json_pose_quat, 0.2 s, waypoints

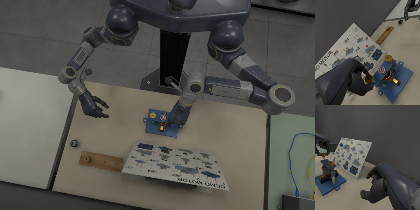R 396 -259 1011, 6 63 -78, 89 32 33, 23, tips 15 21 124, 15 73 126, 6 43 74, -10 41 66, -21 39 59. L 378 63 1034, -1 0 -100, -94 35 1, 11, tips 15 -29 124, 15 -65 125, 7 -45 62, -10 -42 56, -22 -41 51. Base. Camera 603 33 2010, -27 -6 -96, -18 98 -1
{"right": {"position": [0.396, -0.259, 1.011], "rotation": [0.149, -0.498, -0.800, -0.300], "gripper": 0.023, "thumb": [0.015, 0.021, 0.124], "index": [0.015, 0.073, 0.126], "middle": [0.006, 0.043, 0.074], "ring": [-0.010, 0.041, 0.066], "little": [-0.021, 0.039, 0.059]}, "left": {"position": [0.378, 0.063, 1.034], "rotation": [0.003, 0.572, -0.820, -0.002], "gripper": 0.011, "thumb": [0.015, -0.029, 0.124], "index": [0.015, -0.065, 0.125], "middle": [0.007, -0.045, 0.062], "ring": [-0.010, -0.042, 0.056], "little": [-0.022, -0.041, 0.051]}, "base": [0.000, 0.000, 0.000]}

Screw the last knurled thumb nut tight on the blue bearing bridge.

{"right": {"position": [0.396, -0.258, 1.012], "thumb": [0.015, 0.020, 0.125], "index": [0.015, 0.073, 0.125], "middle": [0.006, 0.043, 0.073]}, "left": {"position": [0.377, 0.062, 1.028], "rotation": [0.001, 0.575, -0.818, 0.004], "gripper": 0.000, "thumb": [0.016, -0.043, 0.120], "index": [0.017, -0.051, 0.121], "ring": [-0.011, -0.042, 0.056], "little": [-0.021, -0.041, 0.051]}}
